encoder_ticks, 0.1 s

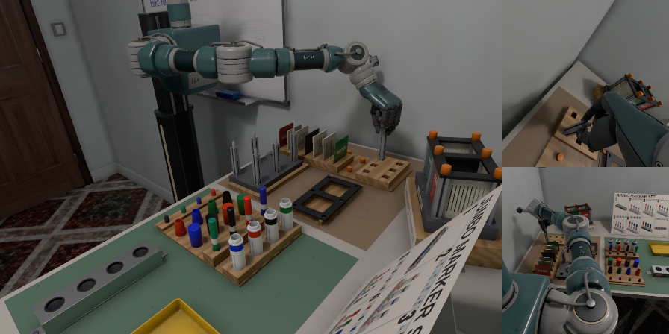R joints 89 -10 -93 43 59 -66 60, 713 167 118, 1 0 -100, 100 1 1, 4, tips 15 32 124, 16 58 126, 6 44 72, -10 40 63, -21 39 57. Torso joints 655. Base. Camera 1071 -715 490, -64 62 -46, 72 69 -8
3060,1940,992,2535,2724,1300,2727,4,15,32,124,16,58,126,6,44,72,-10,40,63,-21,39,57,655,0,0,2048

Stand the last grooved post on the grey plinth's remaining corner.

3080,1942,1008,2539,2734,1278,2715,0,16,40,122,17,51,123,6,44,69,-10,40,61,-20,39,55,655,0,0,2048
